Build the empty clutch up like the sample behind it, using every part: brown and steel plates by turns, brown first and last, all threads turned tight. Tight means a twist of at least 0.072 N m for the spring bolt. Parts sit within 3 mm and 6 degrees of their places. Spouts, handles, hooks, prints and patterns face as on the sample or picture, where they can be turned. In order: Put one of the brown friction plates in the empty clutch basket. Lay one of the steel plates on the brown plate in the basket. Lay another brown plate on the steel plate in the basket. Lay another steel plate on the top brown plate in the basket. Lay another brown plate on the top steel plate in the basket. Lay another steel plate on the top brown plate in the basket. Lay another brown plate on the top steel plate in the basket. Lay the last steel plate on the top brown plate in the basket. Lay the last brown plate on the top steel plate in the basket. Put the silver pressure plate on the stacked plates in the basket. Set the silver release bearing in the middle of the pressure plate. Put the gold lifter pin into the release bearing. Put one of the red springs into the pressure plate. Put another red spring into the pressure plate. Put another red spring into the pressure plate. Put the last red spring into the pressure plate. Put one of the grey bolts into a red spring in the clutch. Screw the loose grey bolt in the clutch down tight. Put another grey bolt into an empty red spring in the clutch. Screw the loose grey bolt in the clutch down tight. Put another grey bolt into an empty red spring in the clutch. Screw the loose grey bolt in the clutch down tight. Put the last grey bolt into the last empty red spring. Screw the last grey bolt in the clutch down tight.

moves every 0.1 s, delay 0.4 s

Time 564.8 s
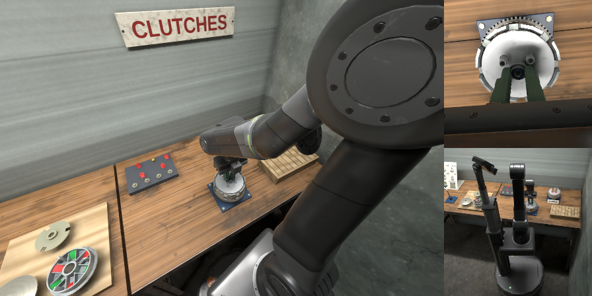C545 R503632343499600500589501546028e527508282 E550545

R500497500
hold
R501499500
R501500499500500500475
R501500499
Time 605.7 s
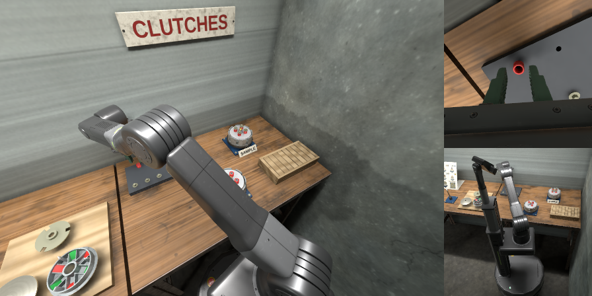C545 R399642374500600500599500513030e464553314 E550545

R501508499
R501505500
R501502500
hold
R502500500
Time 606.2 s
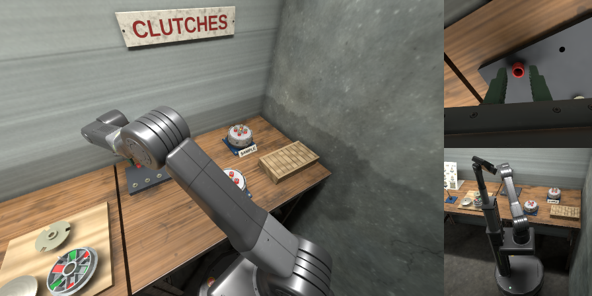C545 R399646373500600500599500513030e463553314 E550545

R502499500500499500470
hold
R501499500
hold
hold
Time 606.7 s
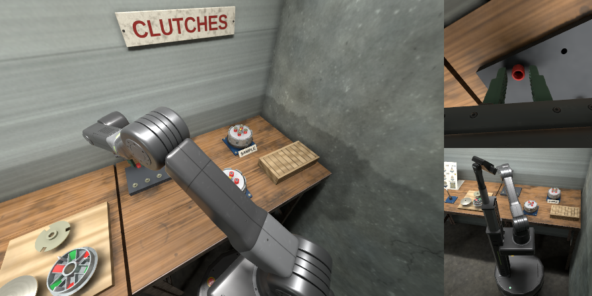C545 R399648373500600500599500513030e463554315 E550545

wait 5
R502499500
hold
hold
hold
R502494500
R504488499
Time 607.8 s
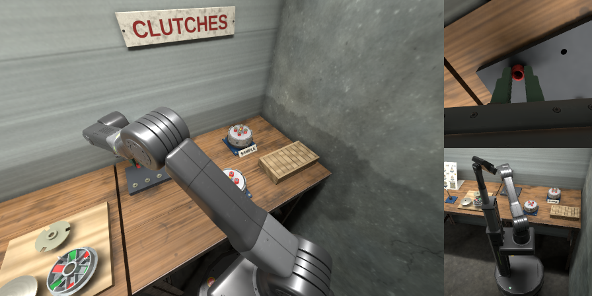C545 R399648373500600500599500514017e463554315 E550545

R511481496500501501500
R520479493500503500500
R533480489500505500500
R545485485500506500500
R554488482500506500500
R557490481500506500500
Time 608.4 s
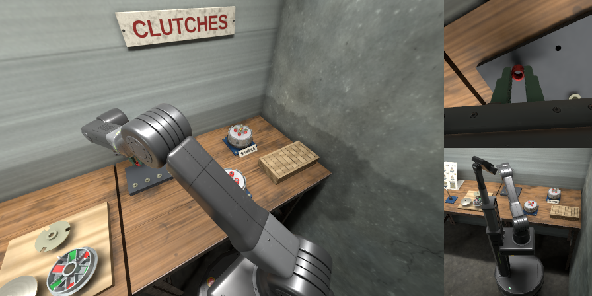C545 R402643373500600500599500513017e465550313 E550545

R558491481500506500500
R558491480500506499500
R558491480500507499500
R558492481499507500500
R559492481499506500500
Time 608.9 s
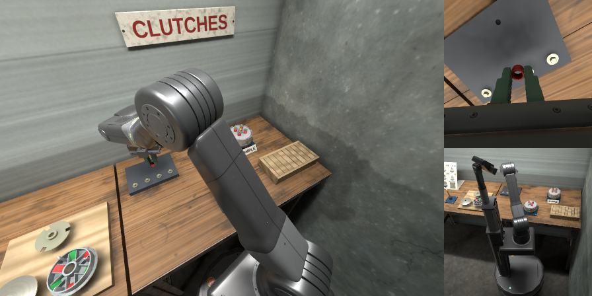C545 R425635364499600501600501502017e482531306 E550545

R559491480500506499500
R558491480500506499500
R558492480500507500500
R558492481500507500500
R557492481500506499500
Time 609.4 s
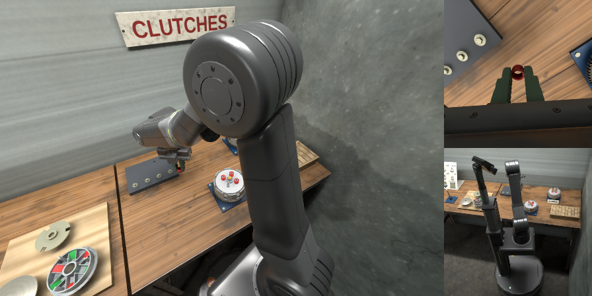C545 R456631353499600500600501490017e503516295 E550545

R553493482500506499500
R546495484499506499500
R530499490499505499500
R515501495500504500500
R505501499
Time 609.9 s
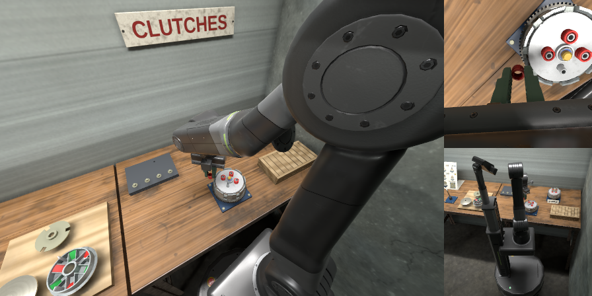C545 R487627342499600501598501478017e524508281 E550545

hold
hold
hold
hold
hold
